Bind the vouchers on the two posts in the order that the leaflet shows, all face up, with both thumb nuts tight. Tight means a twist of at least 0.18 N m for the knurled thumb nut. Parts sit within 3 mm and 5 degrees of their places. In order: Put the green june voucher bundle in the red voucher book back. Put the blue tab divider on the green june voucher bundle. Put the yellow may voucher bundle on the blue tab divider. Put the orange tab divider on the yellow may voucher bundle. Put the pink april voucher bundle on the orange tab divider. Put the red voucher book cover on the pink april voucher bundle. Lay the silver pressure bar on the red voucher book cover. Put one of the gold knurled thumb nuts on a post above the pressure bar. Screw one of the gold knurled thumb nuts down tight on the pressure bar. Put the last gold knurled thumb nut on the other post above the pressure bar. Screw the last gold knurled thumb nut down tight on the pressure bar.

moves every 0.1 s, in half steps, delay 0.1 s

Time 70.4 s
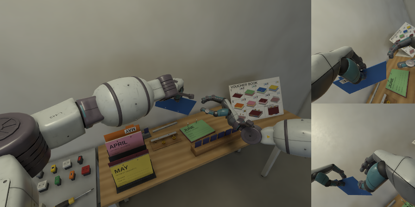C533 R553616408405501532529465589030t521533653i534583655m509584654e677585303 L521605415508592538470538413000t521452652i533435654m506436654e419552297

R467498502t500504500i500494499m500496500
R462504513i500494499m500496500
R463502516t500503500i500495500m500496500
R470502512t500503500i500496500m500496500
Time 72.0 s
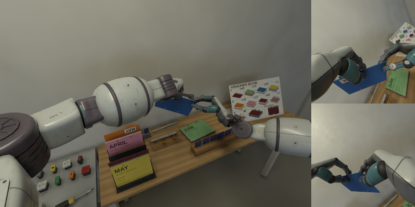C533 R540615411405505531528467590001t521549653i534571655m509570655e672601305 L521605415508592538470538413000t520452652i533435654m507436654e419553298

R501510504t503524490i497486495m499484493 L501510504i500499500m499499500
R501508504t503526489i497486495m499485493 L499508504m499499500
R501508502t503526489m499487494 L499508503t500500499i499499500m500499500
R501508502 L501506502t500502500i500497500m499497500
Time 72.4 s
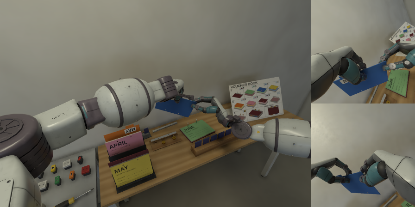C533 R540617411405505531528467590000t522550652i533568654m509566654e671602305 L521607416508592538470538413000t521454653i533434654m506434654e420554298

R501510504t503526488 L499498498t500507500i500491500m500491500
R502512506 L498486494t501512500i501488500m501488500
R502514506 L497474491t501513500i501487500m502486500e494476494
R500516506499502503500 L497468484t501512500i501488500m502487500
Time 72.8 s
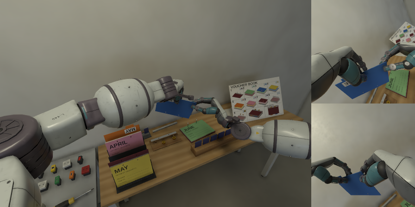C533 R541620412405505531528467590000t522551652i533568654m509566654e670605305 L521606415508592538470539413018t521463652i533424654m507424654e419552297

R497526503495514516500 L489484468500494500500t500511501i500488500m502488500
R492536503490526533500 L479506454498488501500t500511500i500488500m501488500
R487540500487532542500 L468520447497486499500t500511500i500488500m501489500
R485534499487534544500 L458520449499486498500t500511500i500489500m500489500e458508474
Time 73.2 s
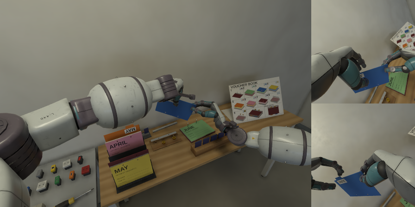C533 R540625414410492543543477587000t522551652i533568654m509566654e664621304 L518604407506592538475538411047t521477653i534409654m509408655e413553294

R487534498488536546500 L446526451497484499500t500507500m499492499e454508469
R489534497488536546500t502527489i498489495m498485492 L436528452498482501500t500503501m498496499e453514467
R484528497489534548500 L439532451498482501500m499499499e455518466
R480528498489534548500 L438538453497482499500m500501500e458522468
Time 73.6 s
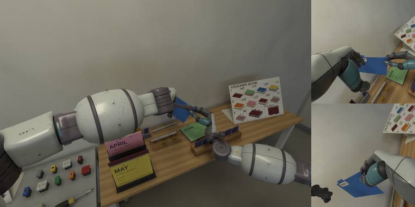C533 R538631414430470565567504574000t521550652i533567654m508566654e647646300 L507610396503593537485537408065t521485653i534400654m509398654e403556286

R480526498489534548500 L438540453497482499500e457522466
R478528497489534548500 L438542453498484501500e459522465
R478526499490534547500 L439538455498484501500e461520465
R478524499490536547500 L439538455497482499500e463520464
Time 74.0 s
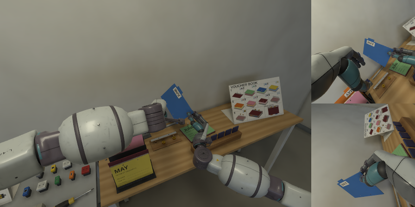C533 R535636414461458582576535555000t521550653i533568654m507566654e622666296 L493619385499593537497537407064t521485654i534400654m509399654e393561278

R477524499490536547500 L439540455497482499500e465522463
R477522499492536547500 L437540458498484501500e465522463
R477524501492536547500 L437542458496484501500e467524463
R478524503490536547500 L439542457496484499500e468524462
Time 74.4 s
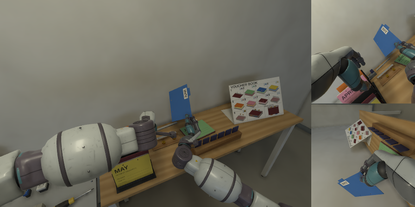C533 R532641415498456590570564532000t521550653i533567654m507566654e592676293 L479627376496593535510536407064t521485654i534400654m509399654e385567270

R478520503492536547500e371506511 L442538458497484499500e470520461
R478524503492536545500t502526488m501487493e396490530 L441544456498484501500e472524461
R478524505490536546500e401482533 L444540459498484501500e475522462
R481524506490536546500 L449540462498486501500e477520463
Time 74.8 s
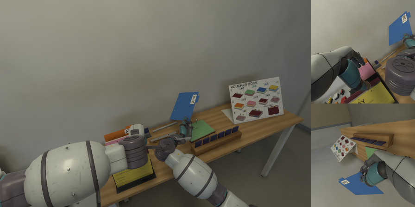C533 R530647415535468588550586511000t521550653i533567654m508566654e568675298 L466636366492594533521534408064t521485654i534400654m509399654e379572260

R481528506490538546500 L455538466498488501500e481520468
R481532506491536543500 L460534469498488501500e483520474
R484538508493530536500 L470532472498490501500e487518479
R490542508492522528500 L479528480e490514482
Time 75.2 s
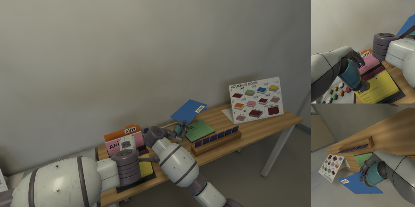C533 R527655416564490576521598496000t522550652i533567654m509566654e547671300 L457644358489594531530533410064t521485654i534400654m509399654e375576254

R496526506495512516500 L491514490500498500500
hold
hold
hold
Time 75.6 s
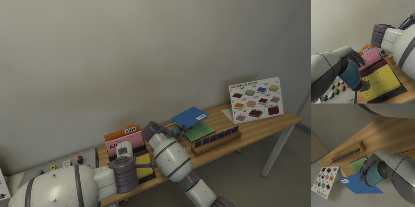C533 R526660417571499570510599491000t522550652i533567654m509566654e543669301 L455647357489594531531533411064t521485654i534400654m509399654e374577253

R500500500500500500500t500527488i499490496 L499500498
hold
R501508508497502499500 L500500500
R502524525492506496500
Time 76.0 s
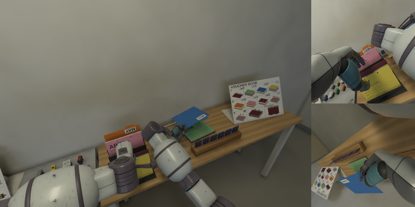C533 R526660417571499570510599491000t521550652i534567654m509566654e543669301 L454647356489594531531533411064t521485654i534400654m509399654e374577252

R515544539485508494500
R538564546481512494500
R554570541481512494500
R551562532484510495500
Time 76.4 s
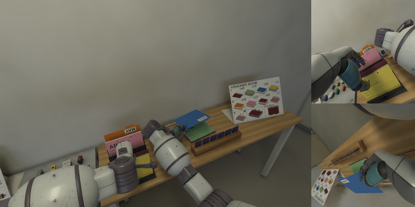C533 R532672425577503564514597479000t521550652i534567654m509566654e542663309 L454647356489594531531533411064t521485654i534400654m509399654e374577253

R541550522486506496500
R525540513491504499500
R512528504496502499500
hold
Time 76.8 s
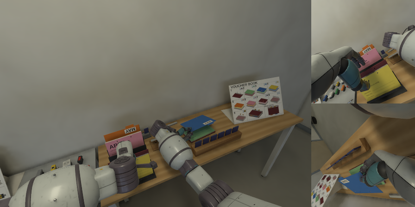C533 R540681429580505560516594471000t521550652i534567654m509566654e543661313 L455647357489594531531533411064t521485654i534400654m509399654e375577253

hold
R500500500
Ri498491496
hold
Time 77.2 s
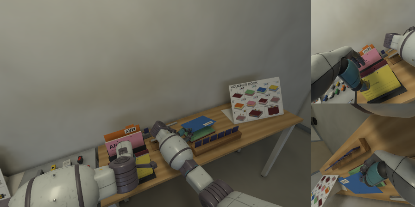C533 R540683429580506560516594470000t521550652i534567654m509566654e543661313 L455647356489594531531533411064t521485654i534400654m509399654e374577253

hold
R495502504499500503500 L496516501t500497499i500503500m500503500
R490504509 L494532502t500496499i500505500m500505500
R490506508499500503500 L496542501t500496499
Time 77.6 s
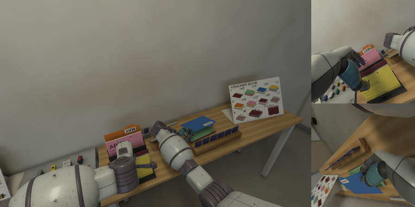C533 R540683430580507560515594470000t522550652i534567653m509566654e542660314 L454649357489594531531533411061t521483653i534401654m509401654e375579252

R493506504 L498544501t500496500i500504500m500505500e505520503
R495502504 L500542500t500496500i500505500m500504500
R495502504 L501534502m500504500
R497504499 L497528509t500496500i500504500m500504500
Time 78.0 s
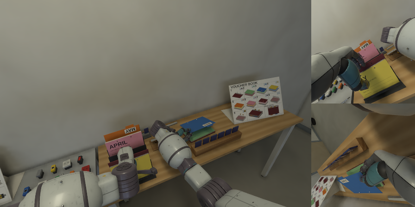C533 R538684431580508560514594469000t522550652i534567653m509566654e541659315 L454658357489594531531533411051t521478653i534407654m509407654e376584253

R499502498 L492518521i500504500m500504500
R502500499 L489508531t500496500i500504500m500504500e506496511
R504502499 L488506533t500496500i500504500m500504500
R504502501i498491497m498486492 L488504533t500496500i500504500m500504500
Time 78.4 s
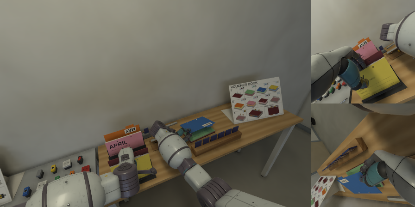C533 R538685431580508560514594469000t522550652i534567653m509566654e541659314 L452662362489594531531533411042t522474653i534412654m509411654e377585255

R501502504 L490506528t500496500i500504500m500504500
R497500505 L493508517t500496500i500504500m500504500
R497500503 L498514507497500499500t500496500i500504500m500504500
R498502501 L498516501488500496500t500496500i500504500m500504500e503490509
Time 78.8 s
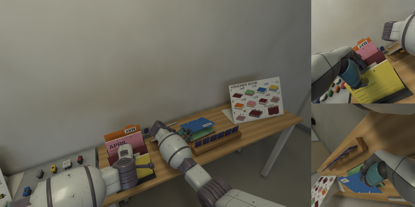C533 R539685431580508560514594469000t522550652i534567654m509566654e541659315 L450663367489595530531532411033t522470653i534417654m509416654e378586256

R497504499 L500512500479500492500t500496500i500504500m500504500e504476513
L501508502474500492500t499496500i500504500m500504500e505472515
L500508500472500490500t499496500i500504500m500504500e508472516
L498506501472500490500t500496500i500504500m500504500e508472516
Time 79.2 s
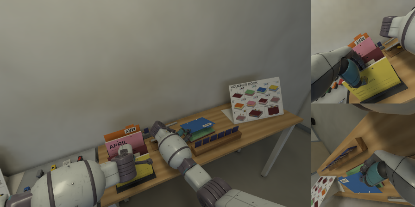C533 R538686431580508560514594469000t522550652i534567654m509566654e541659314 L451666366494599515533516407023t521465653i534422654m509422654e379581260

L499500503474500492500t500496500i500504500m500504500
L499500503483500493500t500496500i500504500m500504500
Lt500496500i500504500m500504500
Lt500496500i500504500m500504500
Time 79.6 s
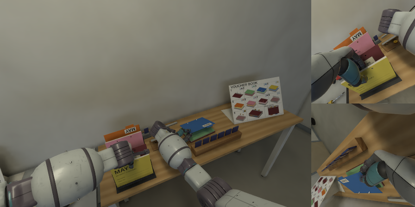C533 R538686431580508560514594469000t522550652i534567654m509566654e541659314 L451667366499600501533501406014t521461653i534426654m509426654e380578262

L500500500t500496500i500504500m500504500
Lt500496500i500505500m500504500
Lt500498500i500505500m501500500
R500500500t499514495i499496499m499492496 Lt500495499i499502499m500502499
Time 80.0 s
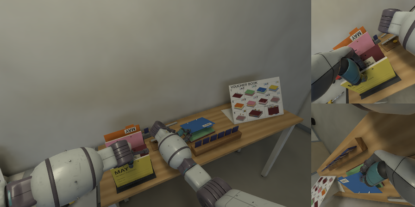C533 R538686431580508560514594469000t522550652i534567654m509566654e541659314 L451667366500600500533500406006t521458654i534431655m509430655e380578262

R500502500t501500500i500499500m500499500 L500498500t502483495i498506497m499507497
R501504502499502509500t500499500i500501500m500501500 L499494503498500501500t503472489i497511494m499512494
R503508501498504526500 L499490503497500499500t504470488i497514494m499513493
R505508503500506538500t499500499i500501499m500501499 L499482504496500499500i497515494m499514493
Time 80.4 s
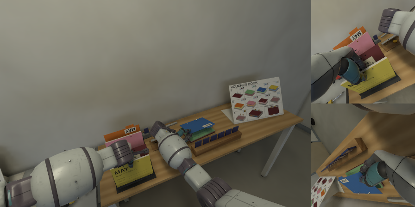C533 R538687431580512559509594468000t522548653i534569654m509567655e541659314 L451666366500600499533499406003t522455653i533431654m509431654e380577262

R508512504499508540500i500501500m500501500 L497476505493500498500
R508510504497508541500t499495500i500505500m500506500 L497460509492500496500t503472488
R508510504497508543500t499490500i500510500m500510500 L496450512488500496500e505462509
R504510501499506540500t499486500i500515500m500512500 L495432516484500495500e509448516
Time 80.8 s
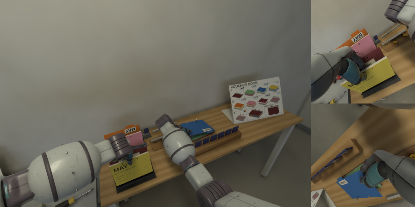C533 R540690431575538554478592467006t522546652i534572654m509571654e540660313 L450660367502600494533494406003t522455653i533432654m510431654e381572263

R499510498497506535500t500487500i500513500m500512500 L494404525479500492500e515440520
R493510492496504527500t500488501i500511501m500512501 L497408522479500492500e515450518
R483506487497502516500i500505501e505504496 L499440517489498493500e510470511
R473510477496500506500i500502500m500504500e511508494 L501474510496494493500
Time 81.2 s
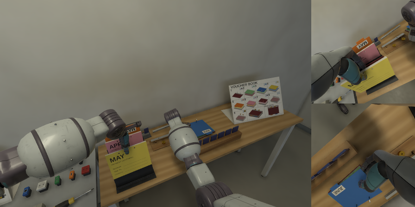C533 R538693430566556550455583467037t521530653i534588654m509586655e540661312 L449642371507598481532480408003t522455653i533432654m510431654e383562266

R469504477t500499500i500501500 L501478508498494494500
R470484472504498499500e503516478 L501478508498494494500
R473460463513492496500e525532467 L501480508500494494500
R473442450527486491500e534548444 L503480509500494494500
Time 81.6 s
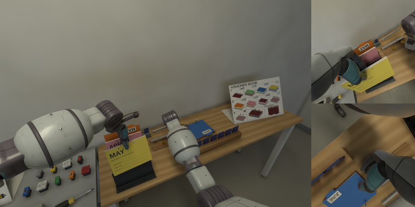C533 R532691424565555552455583467040t521528653i534588654m509588654e542665307 L450638373513597480536477410003t522455653i533432654m510432654e384561267

R470436436540478489500e544562418 L504478507498494494500
R465438427549474488500e582564418 L504480507498496494500
R463444426551472489500e628552443 L503478508501496496500
R463450428552470491500e655530472 L506468519500488487500
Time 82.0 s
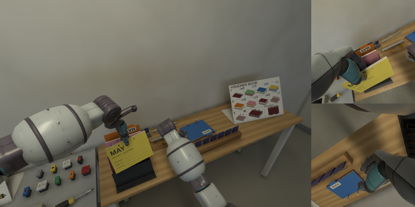C533 R524676411557531576465593488040t521528653i534588654m509588654e560677292 L450634375518596480538474411003t522455653i533432654m510432654e384560267

R465456432551468494500e648518476 L515452533496474474500
R465458434549466496500e620514462 L520444542495466466500
R466458435547464497500 L519446544496462461500
R464456436547460497500 L518450541496462461500
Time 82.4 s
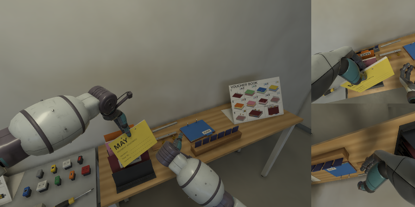C533 R516665397537498593468593515040t521528653i534588654m509588654e586681285 L455623383540590483549464421003t522455653i533432654m510432654e386561270

R465454438546458499500 L519454538496464461500
R467454444544458498500 L523460539496464461500
R467454450543456496500 L525464538494462462500e508512510
R465452457542452494500 L523466539496462463500e507510508
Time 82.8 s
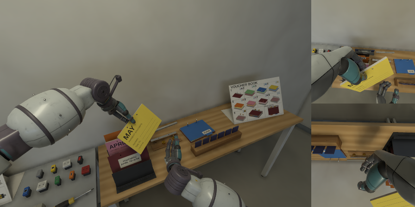C533 R508655385512471595462587531040t521528653i534588654m509588654e602680280 L460614390565576494555448435003t522455653i533432654m510432654e387564272

R465448463540450493500 L523470539496464463500e504516507
R467448477534456493500 L524482534496466463500e504524505
R471452501525466494500 L521498531495468466500
R480458515517478494500 L514500523498476475500
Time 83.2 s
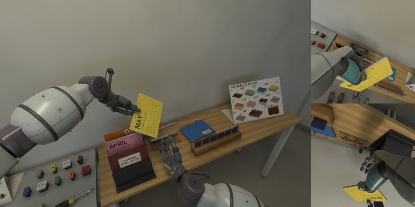C533 R498642377479445581451578540040t521528653i534588654m509588654e623670286 L466607400584553514553428455003t522455653i533432654m510432653e389568274

R490482509509490497500 L506506511
hold
hold
hold
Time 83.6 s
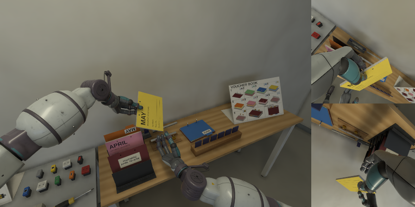C533 R495638378473441576450576541040t521528653i534588654m509588654e624668288 L468607403586547520550424459003t522455653i533432654m510432653e389570274

L502500499499500498500
R501500502 L500500500
hold
hold
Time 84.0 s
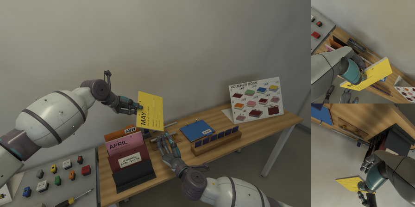C533 R496638378473441576450576541040t521528653i534588654m509588654e624668288 L468607403586546520550424459003t522455653i533432654m510432653e389570274

hold
R499498498
hold
hold
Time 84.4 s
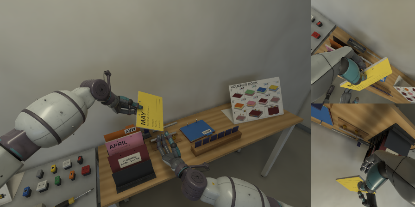C533 R496638378473441576450576541040t521528653i534588654m509588654e624668289 L468607403586546520550424459003t522455653i533432654m510432653e389570274

hold
R488498496496500501500t500504500i500497500m500496500
R477496493494502502500t500505500i500496500m500495500
R480492502t500505500i500496500m500495500
R488488515498500501500t500504500i500496500m500495500
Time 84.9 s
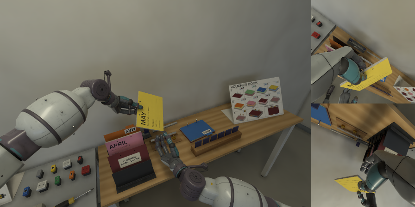C533 R493637377474443578449577539033t521532653i534585654m509584654e620669290 L468607403586546520550424459003t522455653i533432654m510432653e389570274

R492480526t500504500i500496500m500495500
R491478530t500504500i500496500m500495500
R492480526t500504500i500496500m500495500
R494486519t500504500i500496500m500495500
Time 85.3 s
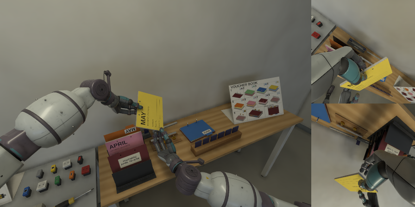C533 R490633383474443578449577539023t521536653i534581654m509578654e618668296 L468607403586546520550424459003t522455653i533432654m510432653e389570274

R496490512t500504500i500495500m500495500
R497492509t500504500i500495500m500495500
Rt500504500i500495500m500495500
R499498503t500504500i500495500m500495500 Lt502471488i498514495m498512495
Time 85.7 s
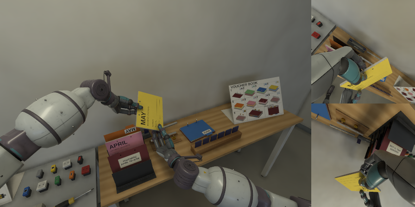C533 R489631386474443578449577539014t522540653i534576655m509573655e617667298 L468607403586546520550424459003t522455653i533432654m510432653e389570274

Rt500504500i500495500m500494500
R500498500t500502500i500495500m500499500
Rt500499500i500495500
Ri500495500
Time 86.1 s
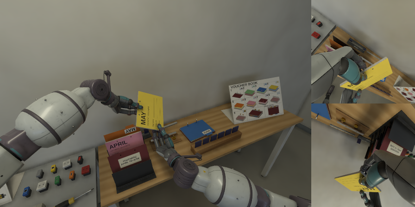C533 R489631386474443578449577539007t522543654i534570655m510569655e617667298 L468607403586546520550424459003t521455653i534432655m509432654e389570274

Rt501512496i499496498m499492497 L502502499t501478492i498510496m499509496
R503500501t502525492i498492496m499488495 L504502501t500492498i499503499m500503499
R507502502t503533487i497488494m498485493 L507504502t500501500i500499500m500499500
R509504501i497487494 L509504501
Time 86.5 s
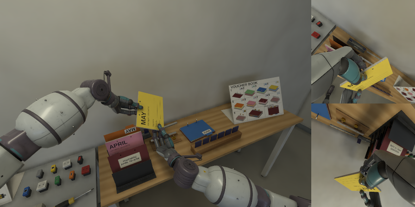C533 R490631386474443578449577539004t522544653i534569654m510568655e617667298 L468607403587546520550424459004t521457653i533431655m509432654e390570274

R509504501i497486494m498485492 L509504501i500499500m500499500
R507504502 L509504501t500500499m500499500
R507504502 Lt500502500i500498500m500497500
R509504501 L497500499t500506500i500491500m500492500
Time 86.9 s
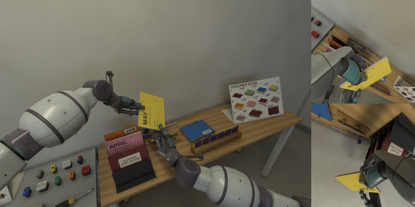C533 R492633387474443578449577539003t522545653i534569654m509568654e619666297 L470608404587546520550424459008t522458653i534429655m509430654e390571275

R511504503 L486492496t500509500i500489499m500489500
R514506504 L475486494t500510500i500486498m500488500
R518508504500504500500 L468484492501500504500t500510500i499484498m500489500
R527514512504520501500 L467488490506510517500i500492500
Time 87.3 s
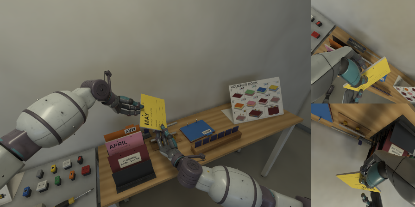C533 R494634387474444578449577539003t522544653i534568654m509568654e622666296 L466606403586546520550424459030t521467653i534416654m509418654e388570273

R534520520509536501500 L467492490511520532500i500498501e496464493
R537526523508548499500 L466502494513524540500t500501500e499460498
R540522525504554494500 L466508501514524542500
R537522523497556491500 L468516506512524542500i500501500
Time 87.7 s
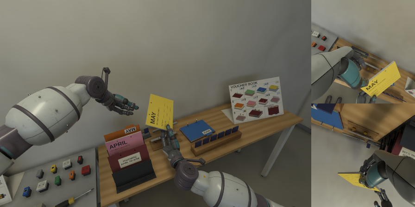C533 R503638392495440580463576554003t522544653i534568654m509568654e608675287 L459606401575565513560441446040t521472653i533411654m509412654e388563272

R535520524492556488500 L469516508513524544500
R535520524485554486500 L472518509514524544500
R537522522478552484500 L475522506514524544500
R535518522472548486500 L477520506514524544500
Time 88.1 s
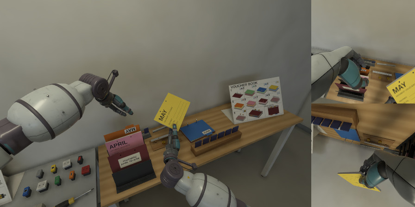C533 R512643397520446581495583556003t522544653i534568654m509568654e588680286 L451612402552585508563468429039t521472653i533412654m509412654e389559273

R533518523469546489500e409498524 L477522506514526544500e502478499
R531520523466546492500e427482552 L475526506514526544500
R529520524462544494500e430474557 L477526506514524542500
R530518528461542498500e419474548 L478530503514524542500
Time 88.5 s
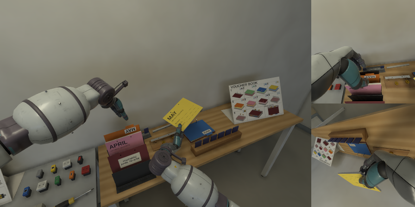C533 R521648402544462582519593533003t522544653i534568654m509567654e572677294 L444617404523597511554496416039t521472653i533412654m509412654e389555273

R528524527463542502500e413476537 L479534501513524540500
R525530525467536502500e417480523 L480538496512522536500
R518532523474528504500t502531488m499487494e434482518 L483534493510518530500
R511522513484516503500e464488512 L492522494506510519500
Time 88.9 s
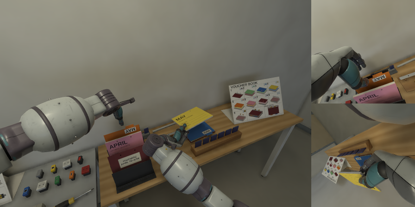C533 R527654407563481575524597505003t522544653i534568654m509567654e559674299 L439624404500599517538516409039t521472653i533412654m509412654e389555272

hold
hold
R500498500
R499502504 L499502498
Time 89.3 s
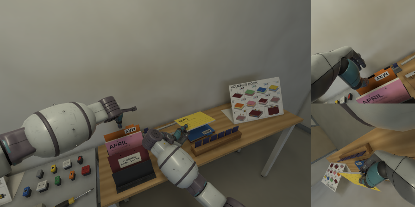C533 R529657409569487571522597496004t522544654i534568654m509567654e555672300 L438627404492598520533521408039t521472653i533412654m509412654e388556272

R497518524498494501500
R501538548494490500500
R525556568491490499500
R549566579492494496500
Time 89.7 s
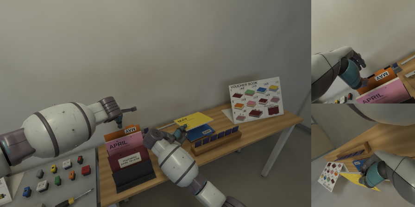C533 R529663416566490575522597494004t522544654i534568654m509567654e555671303 L438627403493598520533521408039t521472653i533412654m509412654e388556272

R557572572497500492500
R550572555503506491500
R532564532506506492500
R515550514505504496500
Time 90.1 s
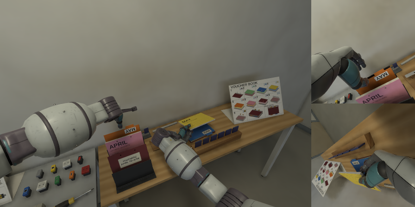C533 R540679430567486573528596492004t522544654i534568654m509567654e558668309 L438627403493598520533521408039t521472653i533412654m509412654e388556272

R506526504
hold
hold
hold
